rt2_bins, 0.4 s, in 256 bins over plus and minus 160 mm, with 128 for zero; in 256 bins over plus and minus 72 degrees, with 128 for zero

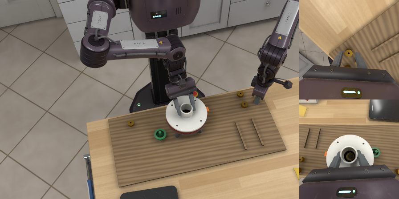R 466 5 127, 60 9 -79, 15 -99 0, 49. L 432 326 52, 0 0 -100, 76 -65 0, 40. Base. Camera 1159 -160 1366, -53 2 -85, 17 98 -8

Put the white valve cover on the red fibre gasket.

0 128 128 125 128 128 128 165 128 128 128 128 128 128 161 128 128 128
